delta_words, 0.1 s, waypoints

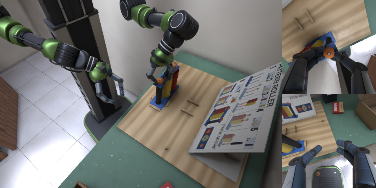R -121 517 403, 48 70 -53, -74 0 -67, 38, tips 0 -28 146, 12 27 147, -12 27 146. L 64 502 479, 0 100 0, -94 0 -34, 22, tips 0 22 144, 12 -18 146, -12 -17 146. Base. Camera 687, -3 78 62, 100 4 0

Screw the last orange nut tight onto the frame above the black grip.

R right 0 tipaway 0 open 1t500500500i500500500m500501500 L down 1 ccw 27 open 4t500501500i500499500m500498500 B500499500
